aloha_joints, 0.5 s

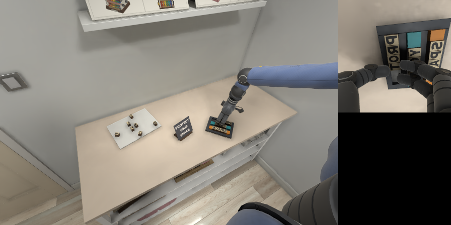R joints 90 70 -116 95 -57 1 -15, 691 -599 32, 10 10 -99, -63 78 2, 15, tips 0 -21 159, 15 19 161, -15 15 159. Torso joints 789. Camera 133 -36 808, 67 -23 -70, -32 -95 0
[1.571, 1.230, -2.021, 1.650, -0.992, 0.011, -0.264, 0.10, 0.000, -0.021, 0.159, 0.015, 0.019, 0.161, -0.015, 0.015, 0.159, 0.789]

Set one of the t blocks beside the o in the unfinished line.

[1.570, 1.231, -2.021, 1.652, -0.990, 0.009, -0.264, 0.16, 0.000, -0.025, 0.159, 0.015, 0.025, 0.161, -0.015, 0.020, 0.159, 0.789]
